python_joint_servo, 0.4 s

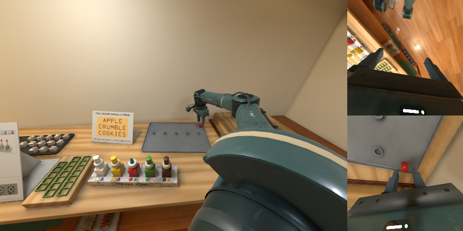R joints 78 75 -92 51 -94 77 -91, 397 -694 52, -6 -16 -98, 94 -35 0, 35. L joints 116 48 -86 126 -62 98 -99, 316 156 280, 0 0 -100, 0 100 0, 110. Torso joints 384. Base. Head -48 31. Camera 90 -67 514, 57 -63 -52, -74 -67 0
right.servo_j([1.370, 1.301, -1.606, 0.894, -1.647, 1.352, -1.590])
right.gripper.move(0.035)
left.servo_j([2.018, 0.833, -1.501, 2.195, -1.089, 1.711, -1.733])
left.gripper.move(0.110)
torso.move(0.384)
base.move(0.000, 0.000, 0.000)
head.move(-0.836, 0.550)

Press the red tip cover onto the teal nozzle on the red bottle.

right.servo_j([1.312, 1.279, -1.613, 0.865, -1.618, 1.292, -1.592])
